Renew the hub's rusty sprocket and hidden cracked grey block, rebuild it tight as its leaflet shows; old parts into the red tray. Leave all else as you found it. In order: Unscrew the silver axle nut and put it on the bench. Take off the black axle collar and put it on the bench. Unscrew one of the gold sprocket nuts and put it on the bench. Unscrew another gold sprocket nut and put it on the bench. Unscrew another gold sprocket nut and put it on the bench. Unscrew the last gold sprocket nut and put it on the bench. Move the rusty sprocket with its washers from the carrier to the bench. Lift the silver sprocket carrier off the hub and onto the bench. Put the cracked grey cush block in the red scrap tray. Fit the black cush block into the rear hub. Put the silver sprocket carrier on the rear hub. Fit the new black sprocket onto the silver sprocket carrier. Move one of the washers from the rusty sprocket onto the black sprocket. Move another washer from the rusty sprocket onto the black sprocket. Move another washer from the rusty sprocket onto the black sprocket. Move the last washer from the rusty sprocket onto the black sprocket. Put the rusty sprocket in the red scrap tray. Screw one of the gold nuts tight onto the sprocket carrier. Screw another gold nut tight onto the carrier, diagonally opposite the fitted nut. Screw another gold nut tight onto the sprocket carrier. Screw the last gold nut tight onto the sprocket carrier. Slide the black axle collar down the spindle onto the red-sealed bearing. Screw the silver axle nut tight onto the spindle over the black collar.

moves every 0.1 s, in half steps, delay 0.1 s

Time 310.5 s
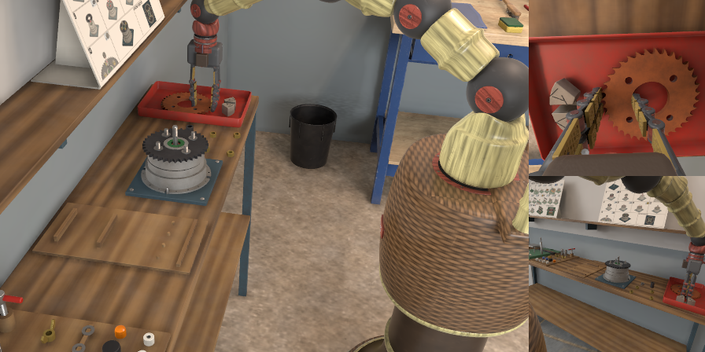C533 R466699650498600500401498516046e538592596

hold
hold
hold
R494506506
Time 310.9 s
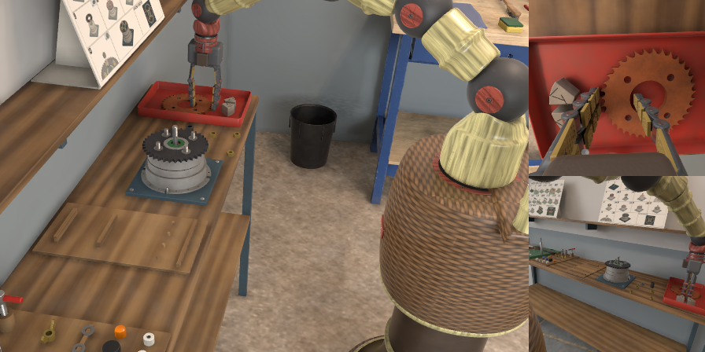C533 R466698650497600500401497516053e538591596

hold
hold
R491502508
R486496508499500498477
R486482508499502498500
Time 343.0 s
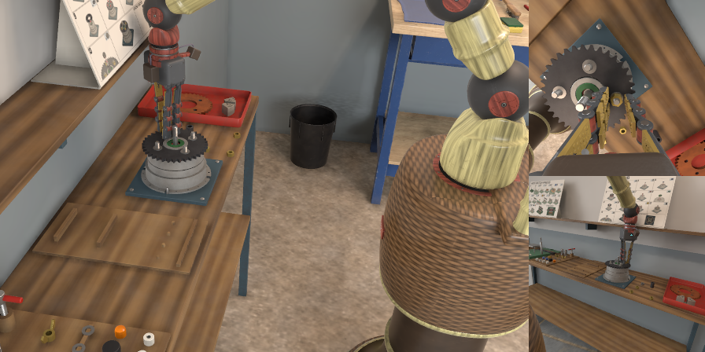C533 R449674565500600500420500560024e535558551

R495504503500478500500
hold
hold
hold
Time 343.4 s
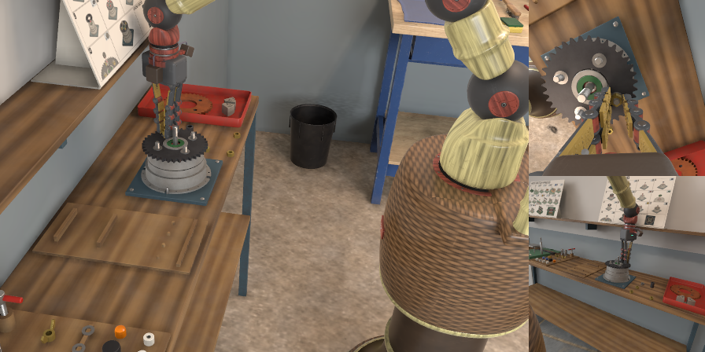C533 R449674565499600500415500552017e535558551

hold
R495504503500522500500
R495504503500544500500
R495504503499552498500
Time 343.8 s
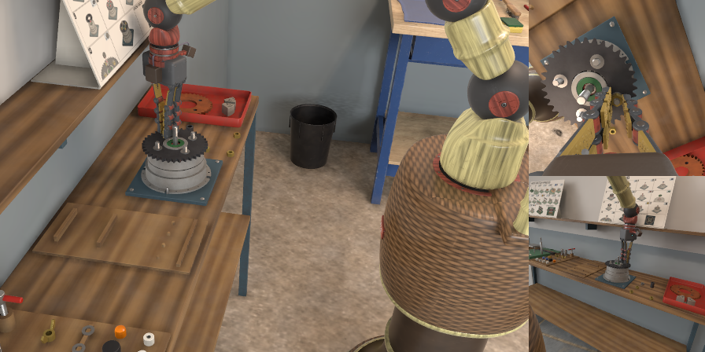C533 R449674565499600500427500569016e535558551

R497504502499554498500
R497504502500554500500
R497504502500552500500
R497504502500552500500
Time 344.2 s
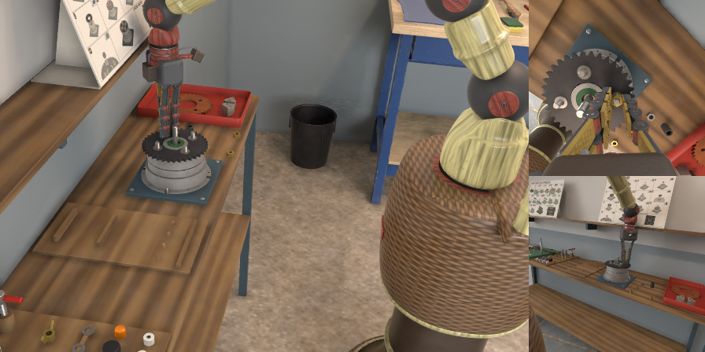C533 R449674565500600500455500589016e535558551

R497504502500552500500
R497504502499552498500
R496504500499552498500
R496502500500550500500
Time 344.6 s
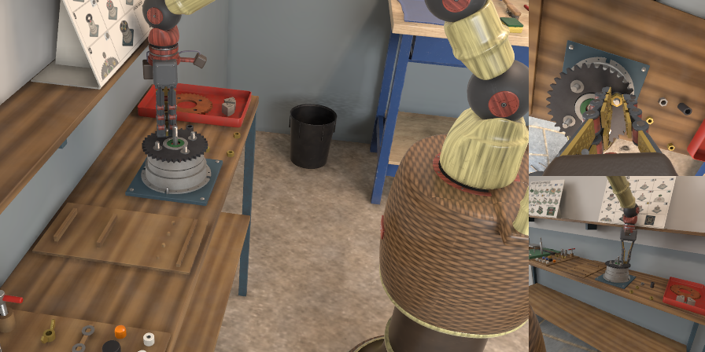C533 R449674565500600500493500600016e535558550

R496502500500550500500
R496502500500552500500
R496502500500552500500
R496502500500552500500
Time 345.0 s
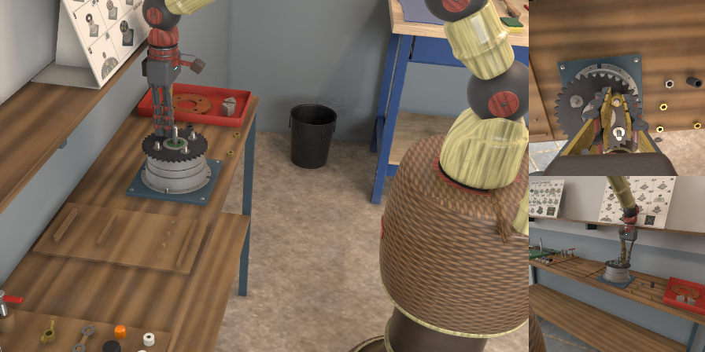C533 R449674565500600500531500595016e535558550

R496502500499550498500
R498504504500492500500
hold
hold
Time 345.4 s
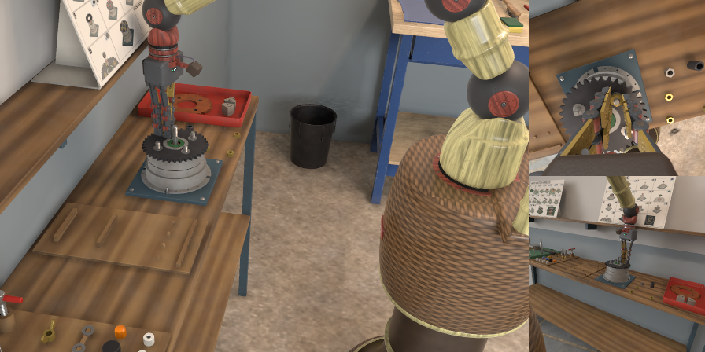C533 R449674565500600500537500593016e535557550

hold
hold
R499502503499514498500
R499500503499528498500
R497500502499522498500
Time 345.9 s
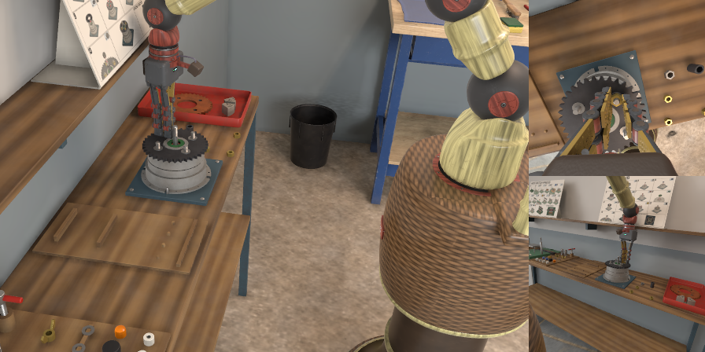C533 R450674565500600500544500590016e535557550

hold
hold
R497500502498512501500
R497500502500522500500
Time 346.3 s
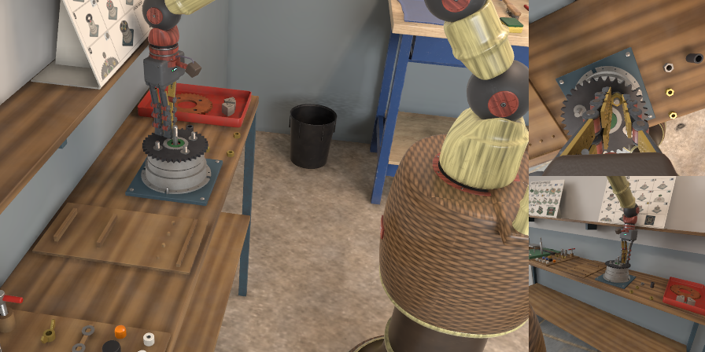C533 R450674565501600500550500587016e535557551

R497500502500518500500
hold
hold
R498504504500500500500
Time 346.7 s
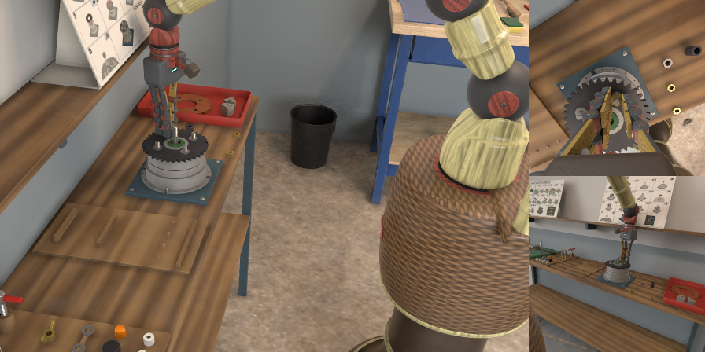C533 R450674565500600500557500582016e535557550

hold
hold
hold
R499502503500500500510
hold
